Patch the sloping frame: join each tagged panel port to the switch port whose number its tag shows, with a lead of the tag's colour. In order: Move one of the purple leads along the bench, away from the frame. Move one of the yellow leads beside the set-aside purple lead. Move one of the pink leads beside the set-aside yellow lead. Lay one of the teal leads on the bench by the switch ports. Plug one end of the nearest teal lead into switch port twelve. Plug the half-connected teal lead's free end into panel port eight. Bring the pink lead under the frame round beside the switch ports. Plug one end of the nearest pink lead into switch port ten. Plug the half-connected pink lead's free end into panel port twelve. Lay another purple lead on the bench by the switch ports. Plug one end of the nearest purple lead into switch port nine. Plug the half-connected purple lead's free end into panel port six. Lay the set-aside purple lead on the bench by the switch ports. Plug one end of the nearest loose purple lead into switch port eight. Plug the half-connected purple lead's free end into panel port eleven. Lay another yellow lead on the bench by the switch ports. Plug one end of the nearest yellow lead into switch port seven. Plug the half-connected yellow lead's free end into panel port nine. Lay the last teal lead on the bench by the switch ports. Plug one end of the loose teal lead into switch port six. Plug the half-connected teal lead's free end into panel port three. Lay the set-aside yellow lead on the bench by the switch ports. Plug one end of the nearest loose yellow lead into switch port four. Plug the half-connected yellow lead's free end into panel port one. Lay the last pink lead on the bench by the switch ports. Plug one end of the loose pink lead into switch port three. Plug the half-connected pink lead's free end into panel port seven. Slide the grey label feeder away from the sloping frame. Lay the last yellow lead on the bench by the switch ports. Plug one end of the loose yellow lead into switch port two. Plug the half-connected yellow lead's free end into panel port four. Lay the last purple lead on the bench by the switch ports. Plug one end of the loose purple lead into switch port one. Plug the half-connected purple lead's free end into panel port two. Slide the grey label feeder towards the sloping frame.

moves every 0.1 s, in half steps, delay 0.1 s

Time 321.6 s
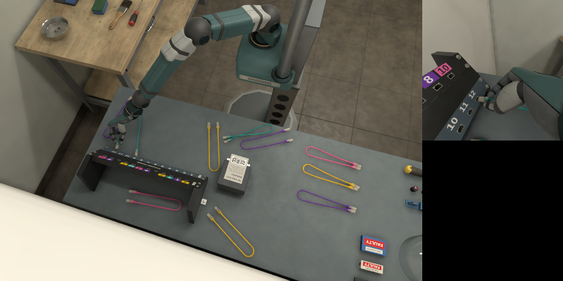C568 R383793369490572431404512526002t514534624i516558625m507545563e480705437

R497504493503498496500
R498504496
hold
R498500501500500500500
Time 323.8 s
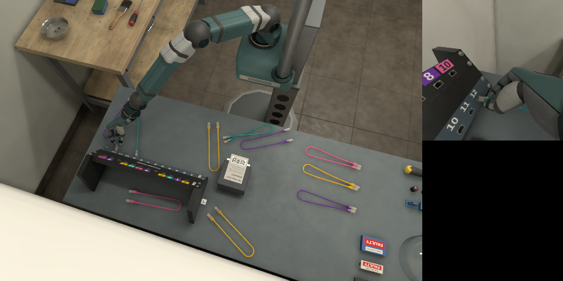C568 R382795367492574433404511524002t515535624i516558625m507545563e479708437

hold
hold
R498500501
hold
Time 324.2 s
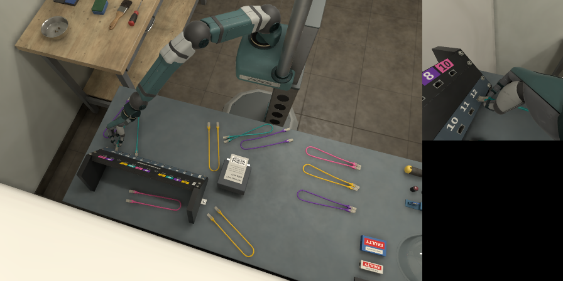C568 R382795367492574433403511524002t515535624i516558625m507545563e479708436

hold
R500500500
R500502500
R499502498
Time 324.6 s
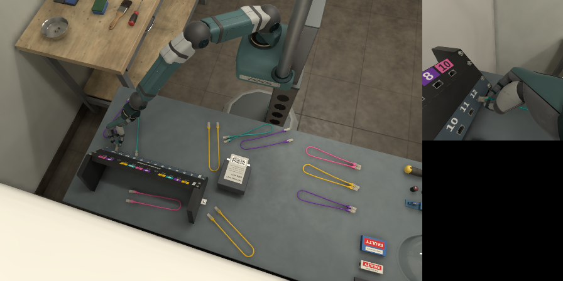C568 R382795367492574433403511524002t515535624i516558625m507545563e479709436

hold
R500502500
hold
hold
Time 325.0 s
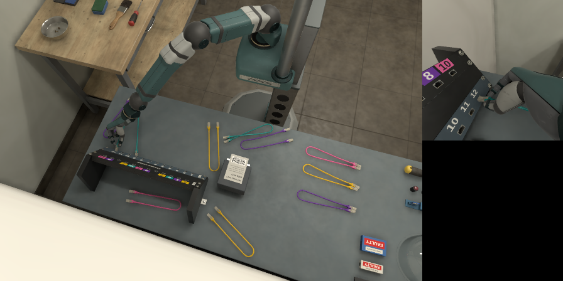C568 R382795366492574433403511524002t515535624i516558625m507545563e479709436

hold
hold
R497498499510494498500
R495496498517490494500
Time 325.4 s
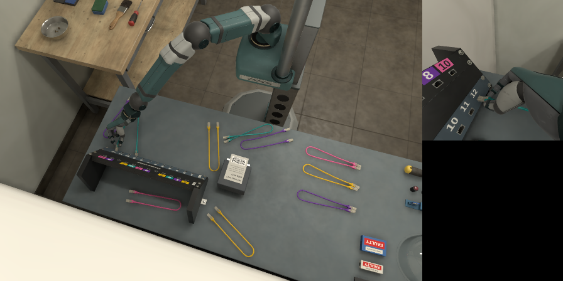C568 R382795366492574433403511524002t515535624i516558625m507545563e479709436

R492496497521488492500
R491494495520488491500
R491494495520488491500
R493496494518488491500
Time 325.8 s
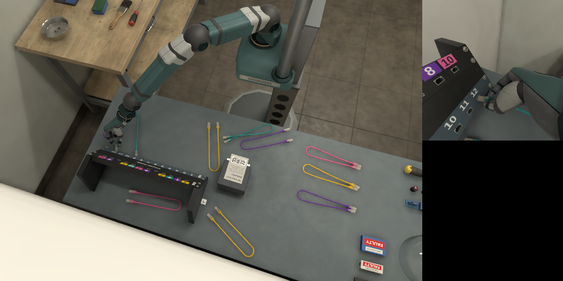C568 R381795366500581441402513518002t514535624i516558625m507545563e478713436

R494496496514490493500
R496498495511492495500t502507498i501493498
R498500496507494497500i501494498
R500500496
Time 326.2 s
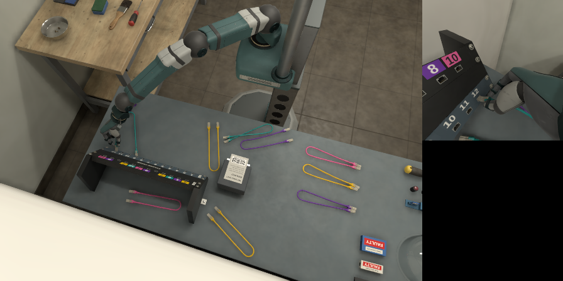C568 R380794366510587452402517511002t514535624i516558625m507545563e477720435

R500500496i501493498
R502502495
Rt502508498i501491497
R503502496t502510497i502489496m500500499
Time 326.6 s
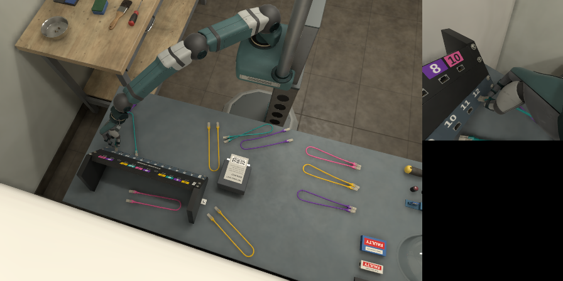C568 R381794365511588454402518510002t514535624i516558625m507545563e476722434

R503502496t502512496i502488495
Rt502513496i502487495
Rt502515495i502486495
hold
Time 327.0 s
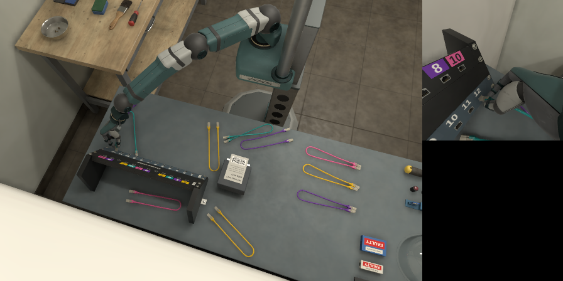C568 R381794365511588453402518510001t515535624i516558625m507545563e477721434

Rt502513496i502487496
Rt502515495i502486495
hold
Rt501510497i501491497
